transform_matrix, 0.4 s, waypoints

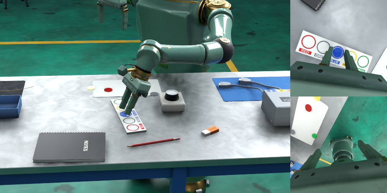R 462 -39 200, 0 0 -100, 0 -100 0, 110. L 722 257 30, 37 -18 -91, -44 -90 0, 34. Camera 1820 1204 839, -70 -55 -46, -63 78 3
right matrix: 1.000 0.001 -0.002 0.462 0.001 -1.000 -0.001 -0.039 -0.002 0.001 -1.000 0.200; gripper: 0.110
left matrix: 0.822 -0.435 0.367 0.722 -0.395 -0.900 -0.182 0.257 0.409 0.004 -0.912 0.030; gripper: 0.034

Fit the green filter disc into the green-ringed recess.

left matrix: 0.822 -0.435 0.367 0.709 -0.395 -0.900 -0.182 0.249 0.410 0.004 -0.912 0.046; gripper: 0.038
